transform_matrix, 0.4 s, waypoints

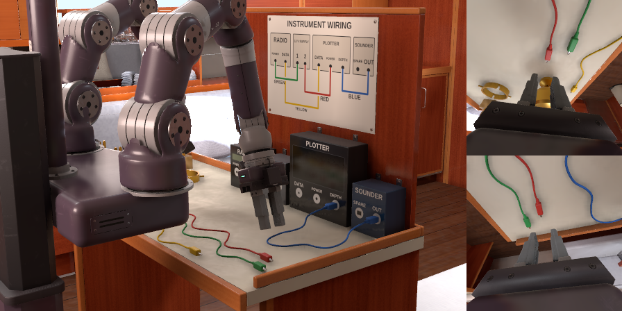R 360 -141 932, -1 -34 -94, 100 -3 0, 28. L 378 367 931, 1 34 -94, -100 4 0, 28. Base. Camera -496 -1219 1398, 56 80 -23, 82 -58 -1
right matrix: 0.029 0.999 -0.014 0.360 0.941 -0.032 -0.337 -0.141 -0.337 -0.003 -0.942 0.932; gripper: 0.028
left matrix: -0.040 -0.999 0.011 0.378 -0.939 0.041 0.341 0.367 -0.341 0.003 -0.940 0.931; gripper: 0.028
base: 0.000 0.000 0.000

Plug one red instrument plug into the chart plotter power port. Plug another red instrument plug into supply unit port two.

right matrix: 0.040 0.999 -0.012 0.357 0.939 -0.042 -0.342 -0.121 -0.342 0.002 -0.940 0.866
left matrix: -0.031 -0.999 0.006 0.375 -0.940 0.031 0.340 0.346 -0.340 0.005 -0.940 0.867
